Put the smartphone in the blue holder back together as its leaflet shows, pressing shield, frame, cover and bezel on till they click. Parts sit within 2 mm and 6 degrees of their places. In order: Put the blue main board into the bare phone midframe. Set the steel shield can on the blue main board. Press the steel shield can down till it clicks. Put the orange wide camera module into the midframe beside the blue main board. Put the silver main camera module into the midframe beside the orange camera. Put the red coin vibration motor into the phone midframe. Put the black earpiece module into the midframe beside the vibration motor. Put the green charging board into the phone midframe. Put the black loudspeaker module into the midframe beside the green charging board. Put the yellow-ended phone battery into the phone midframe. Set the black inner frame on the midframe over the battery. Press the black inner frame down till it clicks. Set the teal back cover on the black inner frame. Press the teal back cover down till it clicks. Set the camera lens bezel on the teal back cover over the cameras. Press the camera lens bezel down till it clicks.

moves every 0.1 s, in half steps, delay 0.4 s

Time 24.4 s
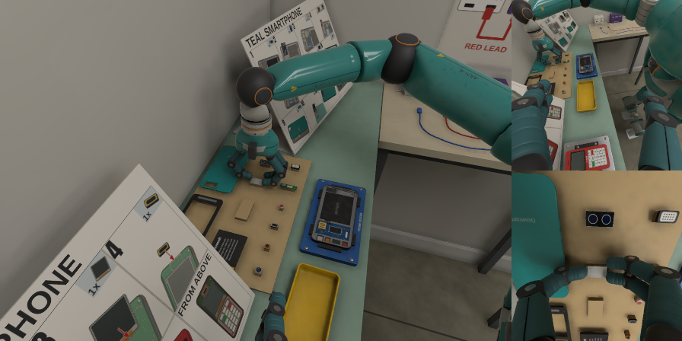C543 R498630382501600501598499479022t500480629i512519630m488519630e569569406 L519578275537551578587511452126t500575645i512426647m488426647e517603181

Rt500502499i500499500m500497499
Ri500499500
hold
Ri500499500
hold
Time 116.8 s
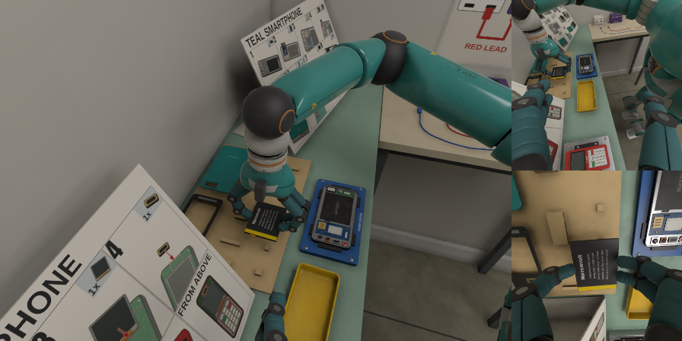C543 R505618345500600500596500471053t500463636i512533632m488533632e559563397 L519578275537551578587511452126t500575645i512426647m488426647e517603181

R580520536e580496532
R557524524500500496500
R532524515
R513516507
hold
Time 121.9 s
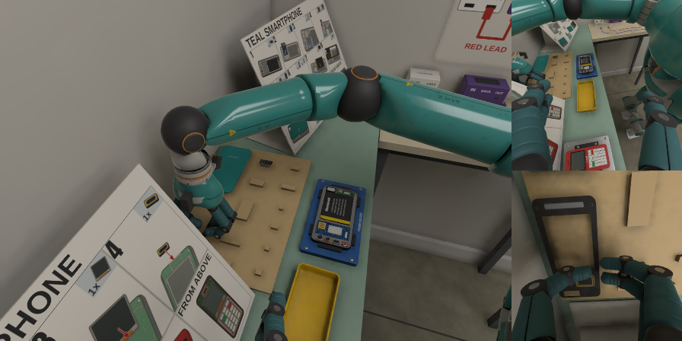C543 R473627346500600501596500471011t500485629i512513630m488513630e542570376 L519578275536551578587511452126t500575645i512426647m488426647e516603181

hold
R500506500
R500510502
R500514502
R500512500
R500508500
hold
Rt500504500i500496500m500496500
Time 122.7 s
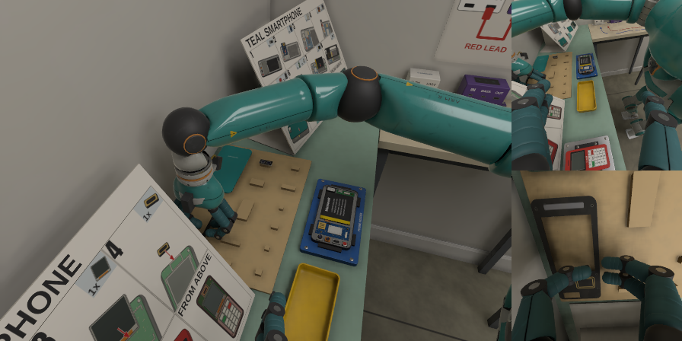C543 R473628347500600501596501471013t500484629i512514631m488514631e542571376 L519578275537551578587511452126t500575645i512426647m488426647e516603181

Rt500505500i500495500m500495500
Rt500505500i500495500m500495500
Rt500504500i500495500m500495500
Rt500504500i500495500m500495500
Rt500499500i500499500m500495500
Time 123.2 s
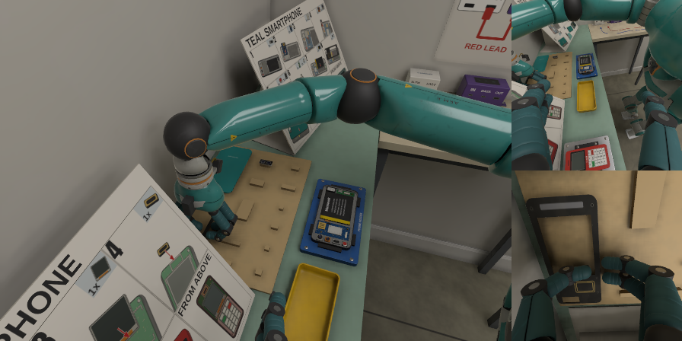C543 R472630347500600501596501471012t500485629i512514631m488514631e542572376 L519578275537551578587511452126t500575645i512426647m488426647e516603181

Rt500500498i500499498m500499498
Rt500502498i500498498m500498497
Rt500503498
Rt500504498i500497499m500497499
hold
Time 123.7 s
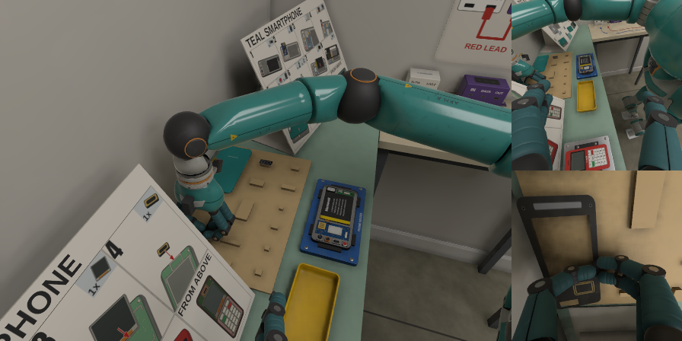C543 R473630347500600501596501471001t500490630i512508632m488508632e542572376 L519578275536551578587511452126t500575645i512426647m488426647e516603181

Rt500503499i500498499m500498499
hold
hold
R500494500
R502484500
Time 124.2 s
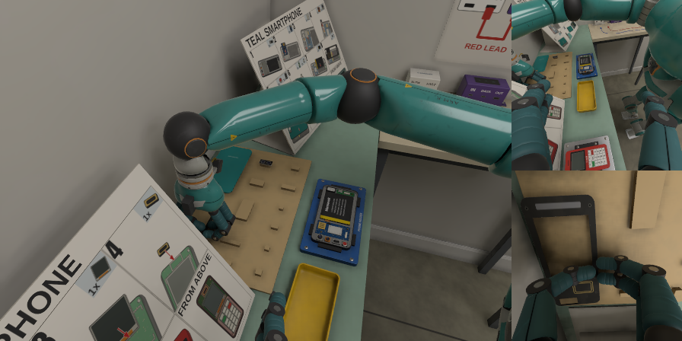C543 R472630347500600501596501471000t500490629i512507630m488507630e542572376 L519578275536551578587511452126t500575645i512426647m488426647e516603181

R514472501
R530466503
R557466504500500498500
R581468506
R595476508
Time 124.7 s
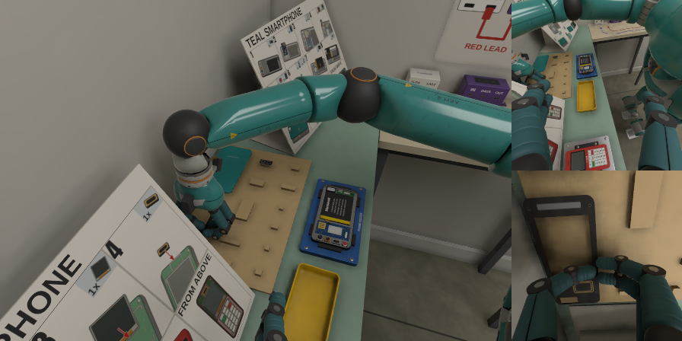C543 R473629347500600501596500471000t500490629i512508630m488508631e542571376 L519578275537551578587511452126t500575645i512426647m488426647e516603181

R601482507
R603488507e563478560
R603492507
R603496507
R603502507500500496500
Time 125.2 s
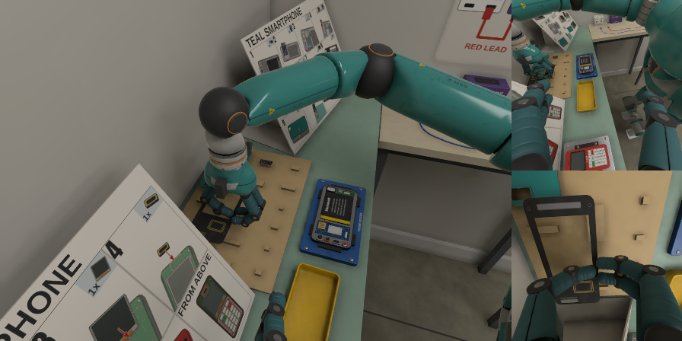C543 R490620348500600501596500470000t500490629i512508630m488508630e552566390 L519578275537551578587511452126t500575645i512426647m488426647e516603181

R601504507
R601506507
R595512508
R583518507500500496500
R559522504
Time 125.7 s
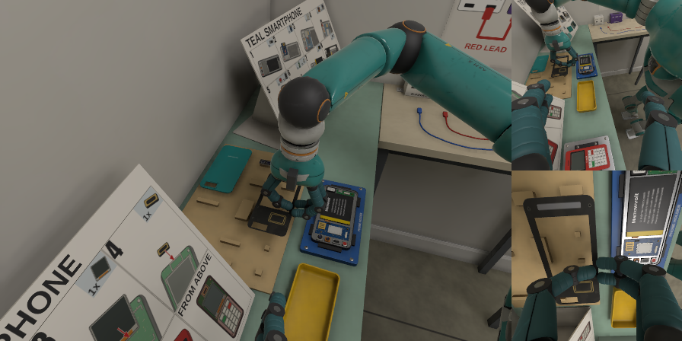C543 R518618350500600500596500470000t500490629i512508630m488508630e569562405 L519578275537551578587511452126t500575645i512426647m488426647e517603181

R532522501
R514514501
hold
hold
hold
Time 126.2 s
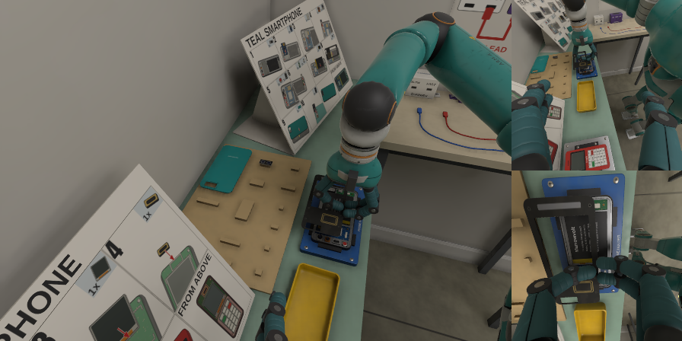C543 R541622352501600500596499470000t500490629i512508630m488508630e585561413 L519578275537551578587511452126t500575645i512426647m488426647e517603181

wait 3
R510508497498500498500
R519518492498500496500
R515522494
R504518498e498498498
R500512500e498496496
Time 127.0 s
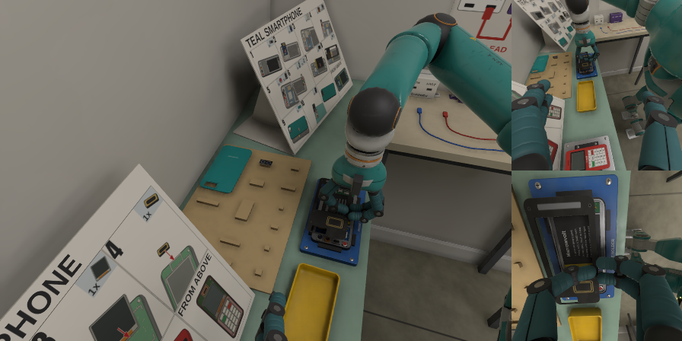C543 R543624352502600500596498470000t500490629i512508630m488508630e586562413 L519578275536551578587511452126t500575645i512426647m488426647e517603181

Rt500502499i500498499m500498499
Rt500501500i500499500m500499500
Rt500499500i500501500m500501500
Rt500497500i500502500m500502500
Rt500496500i500504500m500504500
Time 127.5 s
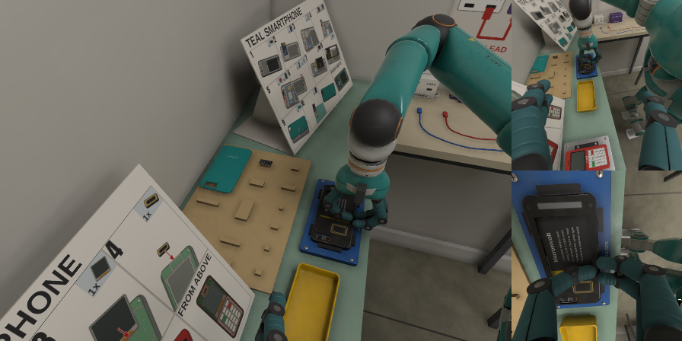C543 R545628351504600499595496470000t500491629i512508630m488508630e586563413 L519578275537551578587511452126t500575645i512426647m488426647e517603181

Rt500495500i500505500m500505500
Ri500505500m500505500
hold
hold
hold
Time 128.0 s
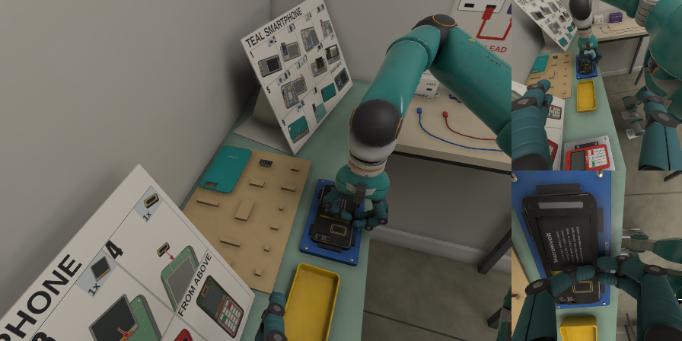C543 R545628351504600499595496470004t500488629i512510631m488509631e586563413 L519578275536551578587511452126t500575645i512426647m488426647e516603181

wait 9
R498500500500504504500
R498500500503506508500
R498500500
hold
hold
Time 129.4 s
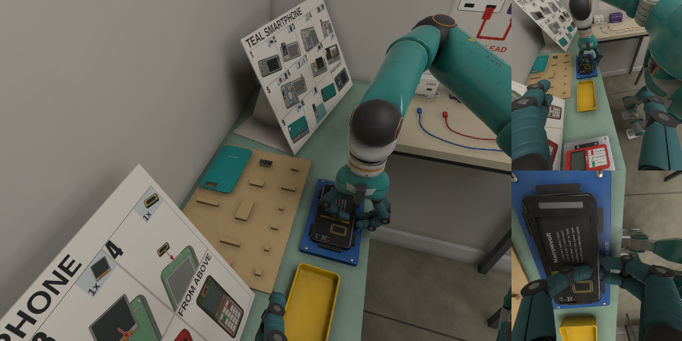C543 R545628351504600499595496470012t500485629i512514631m488514631e586563413 L519578275537551578587511452126t500575645i512426647m488426647e516603181

Rt500505500i500496500m500496500
Rt500506500i500495500m500495500
Ri500495500m500495500
Rt500504500i500495500m500500499
Ri500500499m500501500
